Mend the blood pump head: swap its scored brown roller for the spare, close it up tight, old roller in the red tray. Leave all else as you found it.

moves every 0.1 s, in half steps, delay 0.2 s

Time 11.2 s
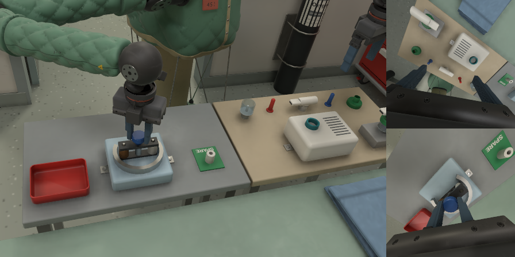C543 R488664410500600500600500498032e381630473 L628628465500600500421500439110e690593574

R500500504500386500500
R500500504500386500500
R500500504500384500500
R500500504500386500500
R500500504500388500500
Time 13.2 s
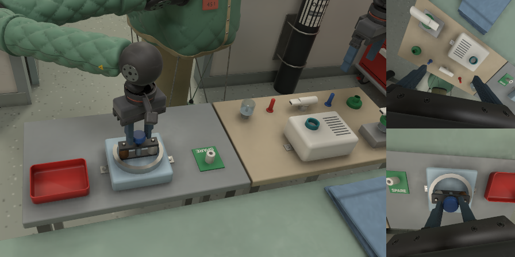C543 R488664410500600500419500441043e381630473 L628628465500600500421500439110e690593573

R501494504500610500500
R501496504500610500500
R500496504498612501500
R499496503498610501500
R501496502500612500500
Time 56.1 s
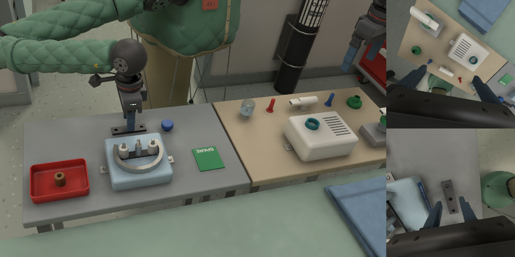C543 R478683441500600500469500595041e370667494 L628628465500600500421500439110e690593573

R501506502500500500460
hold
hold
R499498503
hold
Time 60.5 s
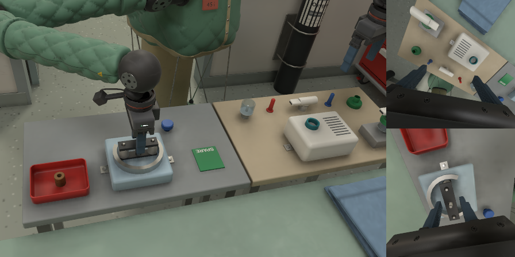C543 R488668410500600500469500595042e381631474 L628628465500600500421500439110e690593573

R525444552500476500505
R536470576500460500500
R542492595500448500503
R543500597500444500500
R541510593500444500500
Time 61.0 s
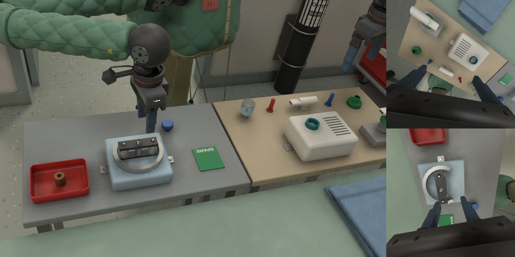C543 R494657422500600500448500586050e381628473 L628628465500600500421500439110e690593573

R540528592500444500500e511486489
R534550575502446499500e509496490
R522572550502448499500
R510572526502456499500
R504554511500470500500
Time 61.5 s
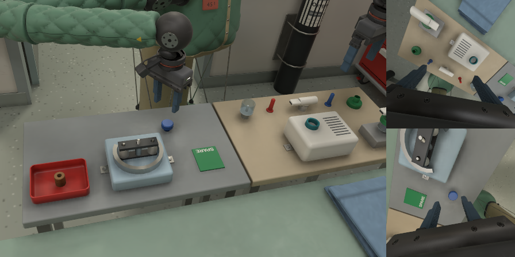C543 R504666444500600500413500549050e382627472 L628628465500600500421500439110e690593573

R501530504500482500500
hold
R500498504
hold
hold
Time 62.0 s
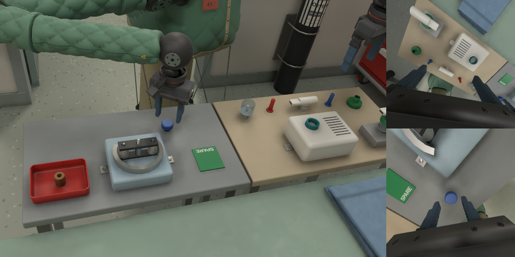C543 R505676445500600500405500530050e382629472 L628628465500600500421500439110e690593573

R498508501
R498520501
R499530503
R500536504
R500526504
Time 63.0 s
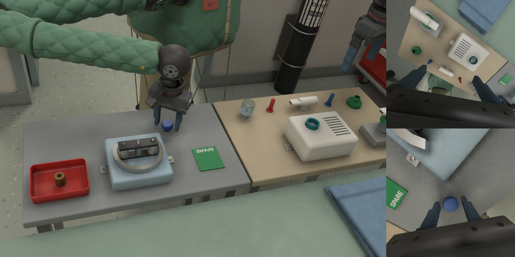C543 R505685446500600500405500531050e382631473 L628628465500600500421500439110e690593573

R501498502500500500460
hold
hold
hold
hold
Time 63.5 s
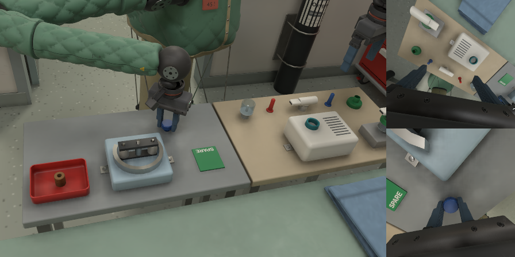C543 R505686445500600500405500531032e382631472 L628628465500600500421500439110e690593573

hold
R500480504500492500500
R500458504500484500500
R499426503500472500500
R500400500500460500500
R496390489498454501500
R488396475500452500500
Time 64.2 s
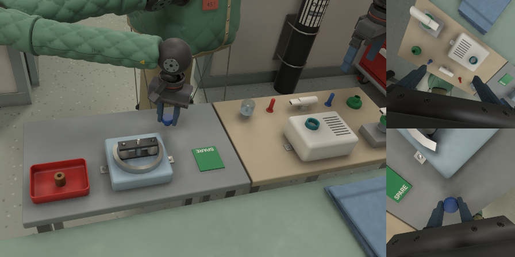C543 R505675445500600500401500515032e382628472 L628628465500600500421500439110e690593573

R474420446500452500500
R461448418500452500500
R456476404500452500500
R453490398498452501500
R455502402498454501500
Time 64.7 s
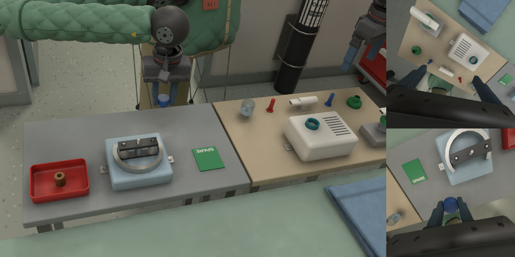C543 R498655431501600501404501471032e382626473 L628628465500600500421500439110e690593573

R458508411498458501500
R473520442498472501500
R489528478
R497520497
R499506503
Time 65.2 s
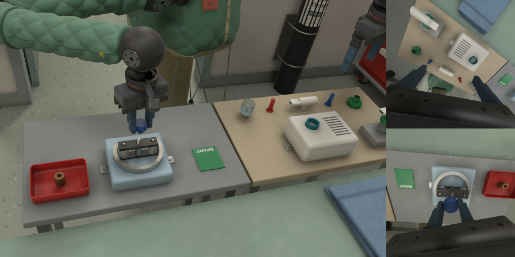C543 R489658410500600501420501440032e382627473 L628628465500600500421500439110e690593573

hold
R501498504
hold
hold
R499504503
R500512504
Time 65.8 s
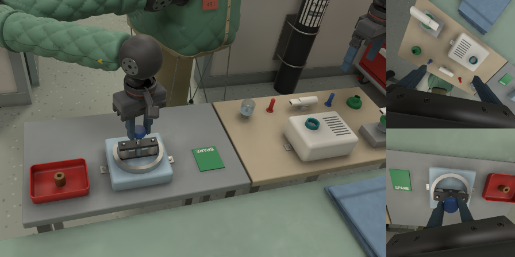C543 R488660409500600500420500441032e382628473 L628628465500600500421500439110e690593573

R501514504
R501512502498508501500
R499506503498546501500
R500500504500588500500
R501498502500608500500
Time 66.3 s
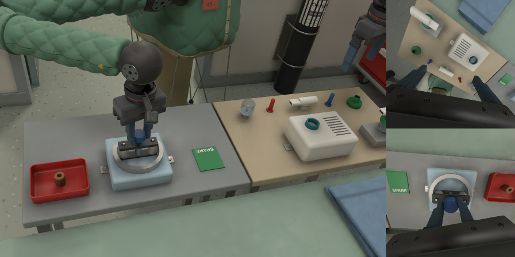C543 R488663409500600500412500453032e381629473 L628628465500600500421500439110e690593573

R501498504500612500500
R501498504499614498500e504494494
R501498504500612500500
R501498504500610500500
R501498504499614498500
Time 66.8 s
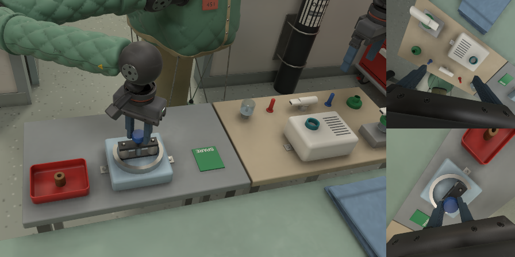C543 R488663409500600500414500551032e381629473 L628628465500600500421500439110e690594573

R501498504500612500500
R501498502500612500500
R503498501499612498500
R503498501500610500500
R503498501500612500500e506492493 Le496504489
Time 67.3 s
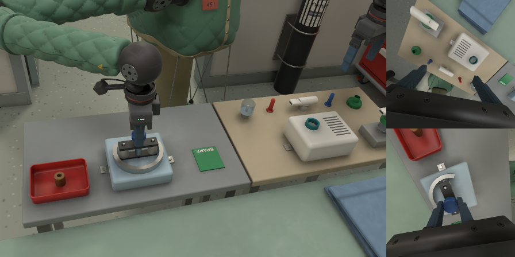C543 R488664410500600500491500600032e381629473 L628628465500600500421500439110e690594573

R503498501498612501500
R503498501498622501500
R503496501498622501500
R503496501498614501500
R502496499498612501500
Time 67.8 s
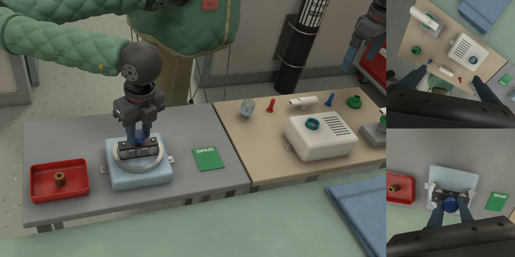C543 R488664410500600501587500549032e381629473 L628628465500600500421500439110e690593573

R502496499498614501500
R500496500498614501500
R500496500498610501500
R500496500498612501500
R500496500500612500500
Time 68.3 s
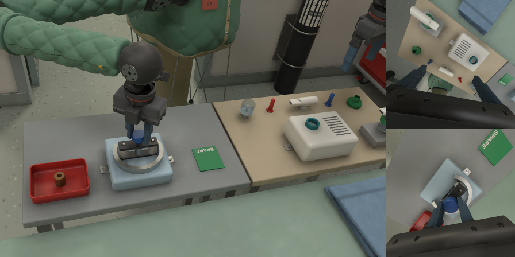C543 R488664410500600500586500449032e381630473 L628628465500600500421500439110e690593573

R500496500500614500500
R500496500501614502500
R500496500501608502500
R501496502501568502500
hold
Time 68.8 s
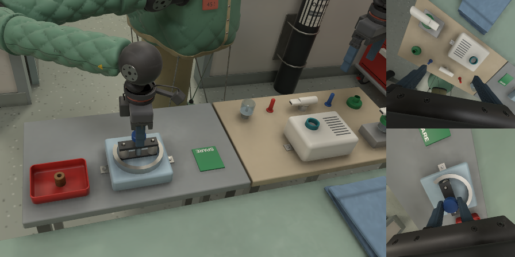C543 R489664410501600500502500400032e381630473 L628628465500600500421500439110e690593573

R499496503500504500500
hold
hold
R499496503500500500511
R499498503501494502500
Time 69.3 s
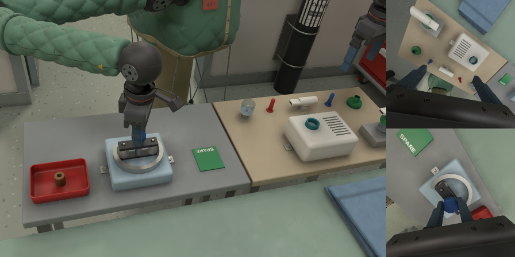C543 R489664410501600500490500400032e381630473 L628628465500600500421500439110e690593573

R499498503501454502500
R500496504500412500500
R500494504500394500500
R500496504500390500500
R501496504500390500500
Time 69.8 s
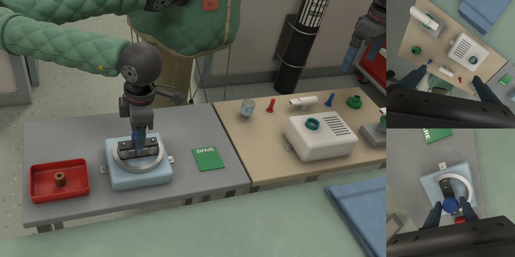C543 R488664410500600500543500410043e381629473 L628628465500600500421500439110e690593573

R501496502500388500500
R499496503500388500500
R500496504500388500500
R500496504500390500500
R501496502500388500500
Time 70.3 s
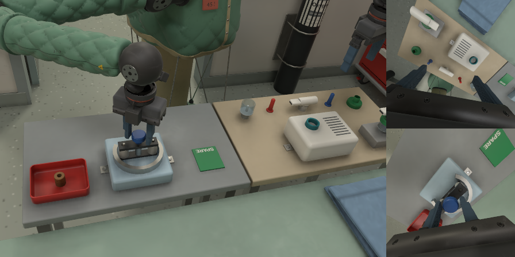C543 R488664410500600500600500492043e381629473 L628628465500600500421500439110e690593573

R501496502500388500500
R500496504500388500500
R500496504500388500500
R499496503500390500500
R499496503500388500500e506490493
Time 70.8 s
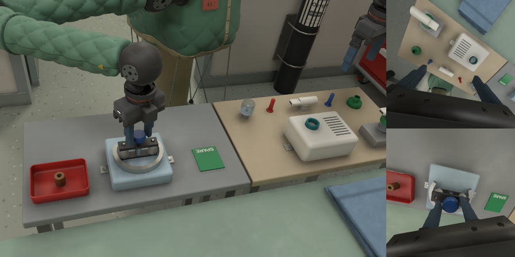C543 R488664410500600500557500582043e381629473 L628628465500600500421500439110e690593573

R500498504500388500500
R501498504500388500500
R501494502500386500500
R499496503500386500500
R500496504500388500500
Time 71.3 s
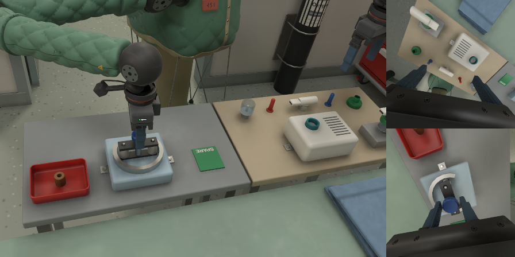C543 R488664410500600500458500591043e381629473 L628628465500600500421500439110e690594573

R500496504497390499500
R501496502499386498500
R499498503500386500500
R499496503498392501500
R500496504500410500500
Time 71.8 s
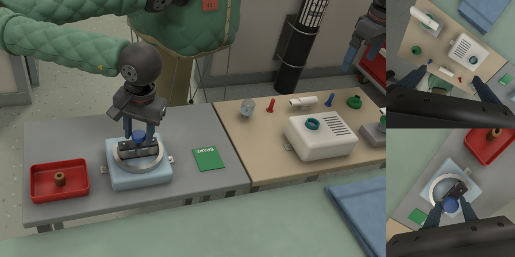C543 R488664409500600500400500508043e381629473 L628628465500600500421500439110e690594573

R501496504500430500460
R501496504500458500460
R499496503500484500460
R500496504500498500490
R500496504500500500490
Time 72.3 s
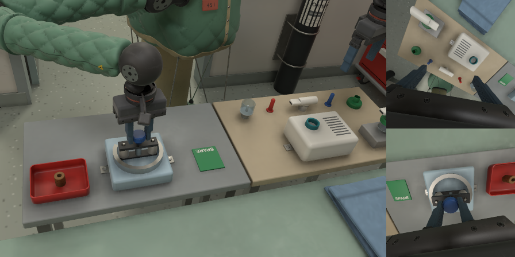C543 R488664410500600500410500456032e381629473 L628628465500600500421500439110e690594573

R500496504500500500490
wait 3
R500496504500546500500
R500496504500594500500
R500496504500612500500
R500496504500614500500
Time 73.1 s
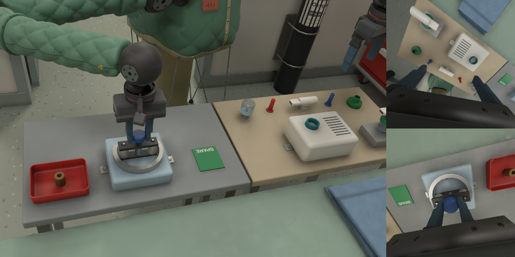C543 R488664410500600500401500487032e381629473 L628628465500600500421500439110e690594574

R500496504500612500500
R500496504500612500500
R500496504500612500500
R500496504500610500500
R501494504500612500500
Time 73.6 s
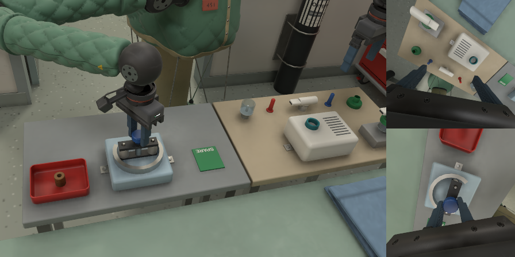C543 R488664410500600500432500573032e381629474 L628628465500600500421500439110e690594574

R501494504500612500500
R500494504500612500500e508486493
R499494503500612500500
R499494503500612500500
R501494502500614500500
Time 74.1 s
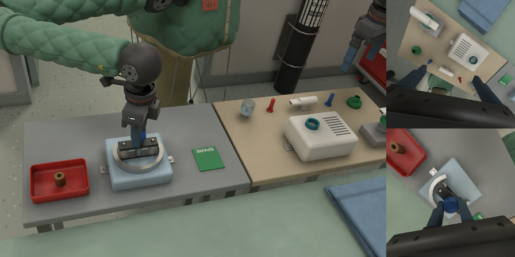C543 R488664410500600500538500593032e381629473 L628628465500600500421500439110e690594574

R501494502500614500500
R501494502500612500500
R501494502500610500500
R499494503500612500500
R499494503500614500500
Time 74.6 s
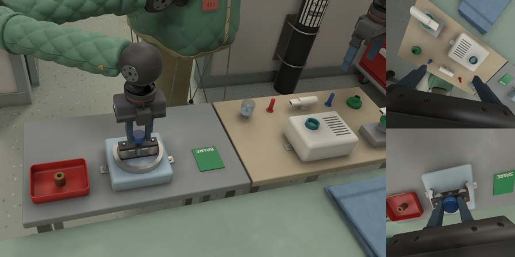C543 R488664410500600500599500514032e381629473 L628628465500600500421500439110e690594573

R499494503500610500500
R499494503500614500500
R499494503500614500500
R499494503500612500500e508486493
R499494503500608500500
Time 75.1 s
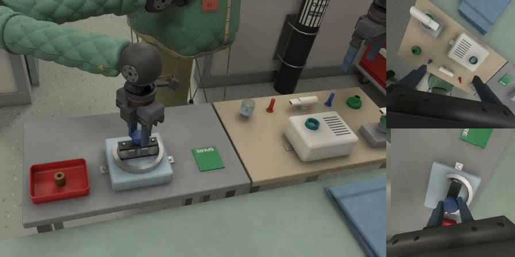C543 R488664410500600500560500420032e381629474 L628628465500600500421500439110e690594573

R499494503500594500500
R499494503500572500511
R499494503500542500500
R499496503500508500500
R500496504500456500500
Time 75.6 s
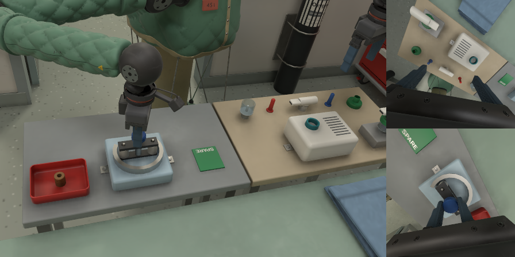C543 R488664410500600500491500400035e381629473 L628628465500600500421500439110e690594573

R500498504500412500500
R501496502500392500500
R501496502500388500500
R500496504500386500500
R500498504500386500500
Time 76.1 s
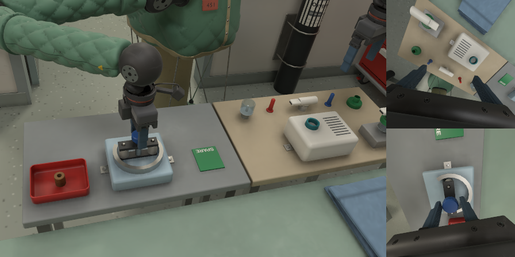C543 R488664409500600500560500420043e381628473 L628628465500600500421500439110e690594573

R499496503500390500500
R499496503500388500500
R500496504500388500500
R500496504500386500500
R500496504500390500500
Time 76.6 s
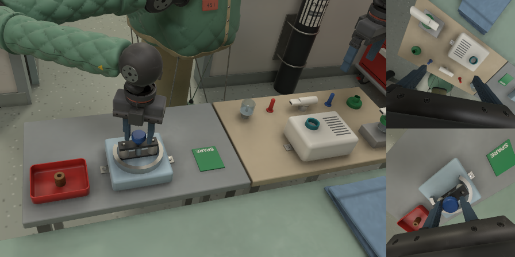C543 R488664410500600500599500513043e381628473 L628628465500600500421500439110e690594573

R499496503500388500500
R499496503500388500500e506490493
R499496503500388500500
R500498504500390500500
R501494504500390500500
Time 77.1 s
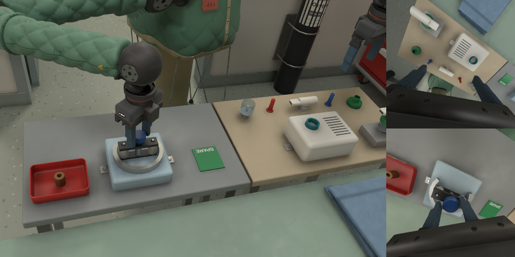C543 R488664410500600500539500592043e381629473 L628628465500600500421500439110e690594573

R501496504500386500500
R499496503500388500500
R499496503499386498500
R499496503499386498500
R500496504498386501500
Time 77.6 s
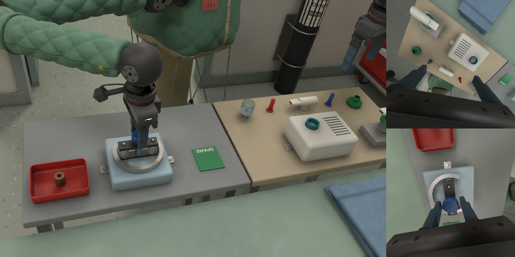C543 R488664410500600500449500586043e381629473 L628628465500600500421500439110e690594573

R500496504498390501500
R501496504500388500500
R499496503500392500500
R499496503500406500500
R500498504500428500460
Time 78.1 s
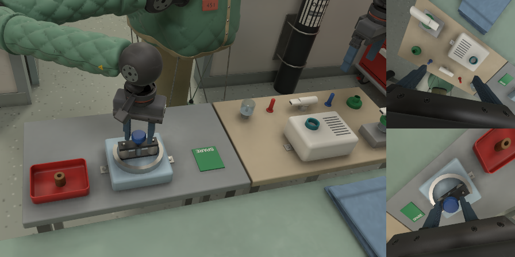C543 R488664409500600500401500489043e381629473 L628628465500600500421500439110e690594573

R500496504500458500460
R500496504500484500465
hold
hold
hold
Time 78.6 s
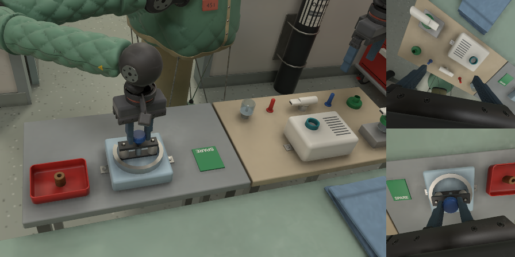C543 R488664410500600500410500456032e381629473 L628628465500600500421500439110e690594573

hold
R499496503500546500500
R499496503500592500500
R499496503500610500500
R500496504500612500500e508486493
R500496504500612500500
R500496504500612500500
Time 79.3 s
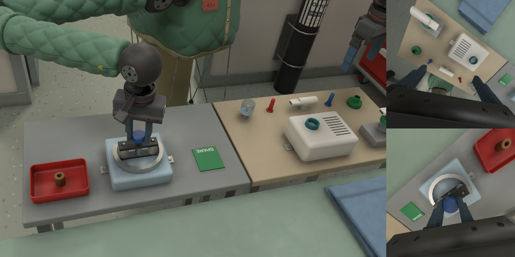C543 R488664410500600500402500519032e381629474 L628628465500600500421500439110e690594574

R500496504500612500500
R500496504500614500500
R499496503500614500500
R499494503500612500500
R499494503500610500500
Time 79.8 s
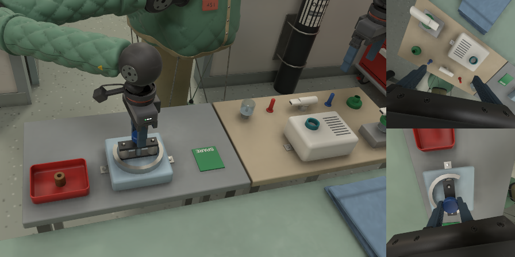C543 R488664410500600500478500598032e381630474 L628628465500600500421500439110e690594574

R501494502500612500500
R501494502500612500500
R499494503500612500500
R499494503500612500500e508486493
R499494503500614500500
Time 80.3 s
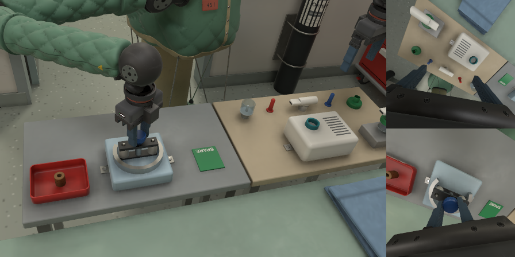C543 R488664410500600500572500569032e381629474 L628628465500600500421500439110e690594573

R499494503500612500500
R501494502500614500500
R501494502500610500500
R499494503500612500500
R499494503500610500500
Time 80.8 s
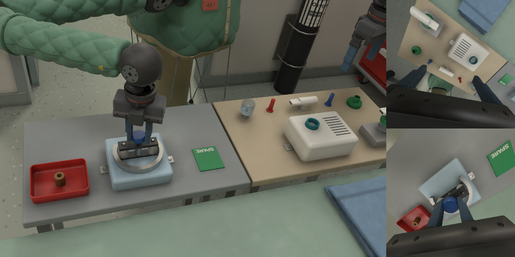C543 R488664410500600500596500471032e381629473 L628628465500600500421500439110e690594573

R499494503500612500500
R499494503500614500500
R499494503500608500500
R499494503500594500500
R499494503500570500511
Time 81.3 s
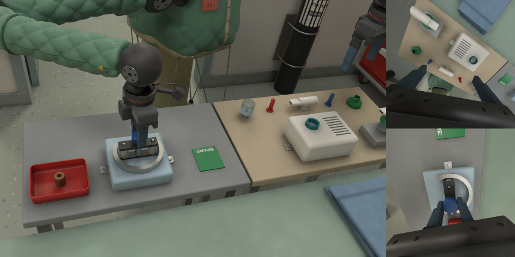C543 R488664410500600500524500403032e381629474 L628628465500600500421500439110e690594573

R499494503500542500500
R499496503500508500500
R500498504500456500500
R500498504500412500500
R500496504500392500500e508486493
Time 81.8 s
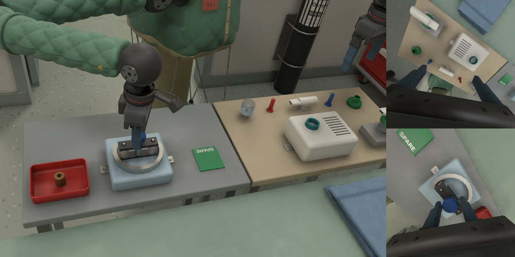C543 R488664410500600500504500400043e381629474 L628628465500600500421500439110e690594573

R500496504500388500500
R500498504500388500500
R501494502500388500500
R501496502500386500500
R499496503500388500500
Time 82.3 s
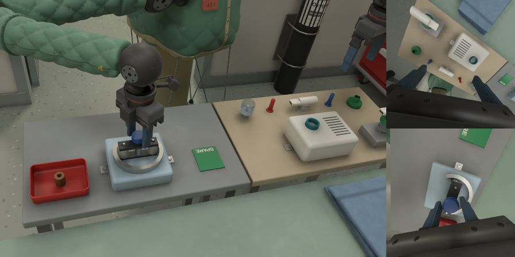C543 R488664410500600500582500443043e381630474 L628628465500600500421500439110e690594573

R500496504500386500500
R500496504500388500500
R499496503500388500500
R499496503500388500500
R500496504500388500500
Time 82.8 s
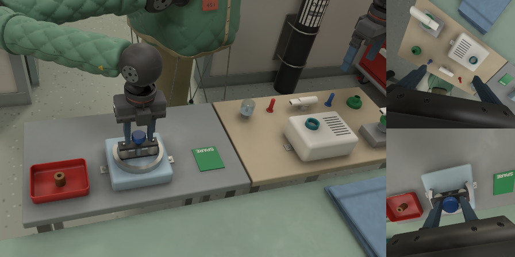C543 R488664410500600500586500551043e381629473 L628628465500600500421500439110e690594573

R500496504500388500500
R499496503500390500500
R499496503500390500500
R500496504500388500500e504492494
R500496504499386498500
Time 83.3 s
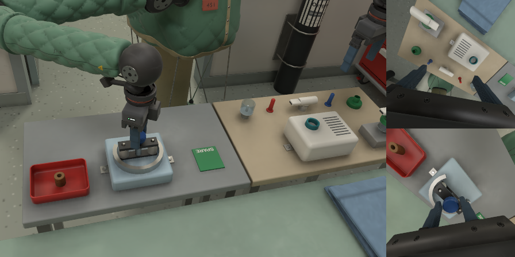C543 R488664409500600500509500600043e381628473 L628628465500600500421500439110e690594573

R501498504500384500500
R501496502498386501500
R499496503498388501500
R500496504500390500500
R500496504500388500500
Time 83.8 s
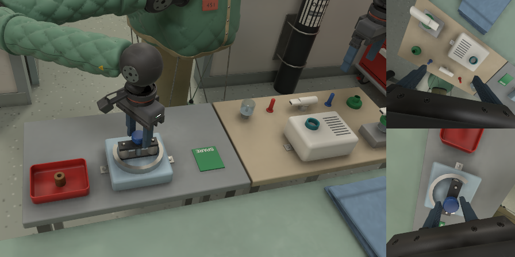C543 R488664410500600500413500549043e381629473 L628628465500600500421500439110e690594573

R499496503500392500500
R499496503500408500500
R501496504500430500460
R501496504500458500460
R499496503500484500460
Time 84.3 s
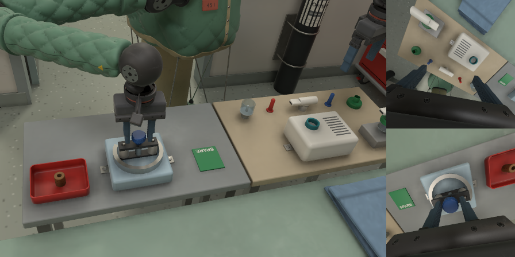C543 R488664410500600500407500462043e381629473 L628628465500600500421500439110e690594573

R499496503500496500465
hold
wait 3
R500496504499548498500
R500496504499594498500
R500496504500610500500
